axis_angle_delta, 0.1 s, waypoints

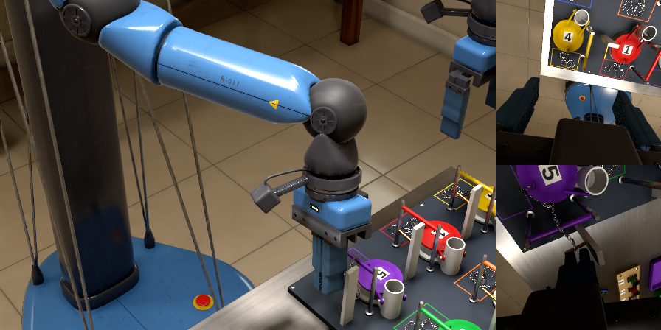R 612 -46 74, 22 -17 -96, 96 -12 24, 5. L 583 264 174, 0 0 -100, 0 -100 0, 94. Base. Camera 1048 -561 784, -59 52 -62, 65 76 0

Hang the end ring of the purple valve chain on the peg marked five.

right position: -0.1 0.0 0.0; rotation: 0.54 -0.75 -0.39 0.4; gripper: 0.7
left position: 0.0 0.0 0.0
base: 0.0 0.0 0.0
